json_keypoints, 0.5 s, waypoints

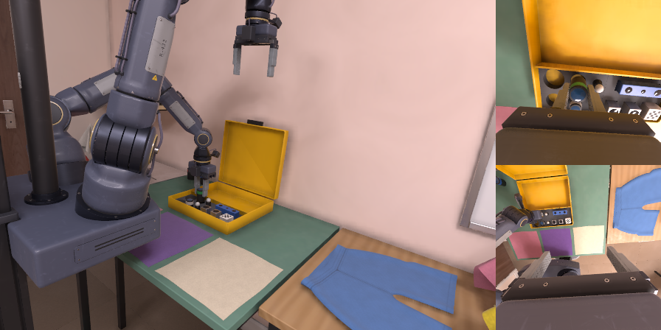R 434 -251 537, 0 0 -100, 0 -100 0, 110. L 508 14 69, 0 0 -100, 1 -100 0, 33. Base. Camera -272 -771 502, 78 57 -27, 60 -79 8
{"right": {"points": [434.4, -250.8, 657.2, 434.2, -185.6, 537.3, 434.1, -315.6, 537.1]}, "left": {"points": [508.0, 14.2, 189.0, 508.2, -12.4, 69.0, 507.7, 40.6, 69.0]}, "base": [0.0, 0.0, 0.000]}

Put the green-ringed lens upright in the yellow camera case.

{"right": {"points": [434.6, -250.7, 657.1, 434.3, -185.6, 537.1, 434.3, -315.6, 537.0]}, "left": {"points": [507.6, 14.2, 176.5, 507.8, -10.4, 56.5, 507.4, 38.7, 56.5]}, "base": [0.1, 0.0, 0.000]}
